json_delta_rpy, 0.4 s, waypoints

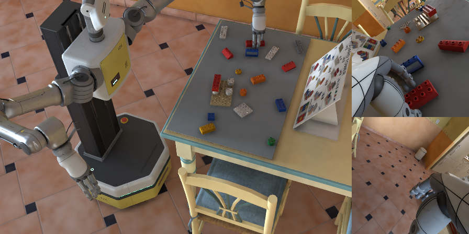R 371 -620 285, 0 0 -100, 90 -43 0, 104, tips 9 -10 133, 25 112 135, 7 113 135, -11 113 131. L 616 541 34, 1 0 -100, -40 92 0, 45, tips 14 -20 134, 26 -82 135, 7 -82 135, -11 -43 71. Base. Camera 1070 -1174 1608, -31 55 -78, 91 41 -7

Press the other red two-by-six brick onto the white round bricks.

{"right": {"rotation": {"roll": 0.1, "pitch": 0.0, "yaw": 0.0}}, "left": {"position": {"x": -0.6, "y": -0.1, "z": -2.9}, "rotation": {"roll": 0.1, "pitch": -0.1, "yaw": 0.0}, "grip": 0.34, "thumb": {"thumb_x": 1.0, "thumb_y": -6.0, "thumb_z": 0.0}, "index": {"index_x": 0.0, "index_y": 5.0, "index_z": 0.0}, "middle": {"middle_x": 0.0, "middle_y": 5.1, "middle_z": 0.0}, "ring": {"ring_x": 0.0, "ring_y": -0.1, "ring_z": -0.2}}}
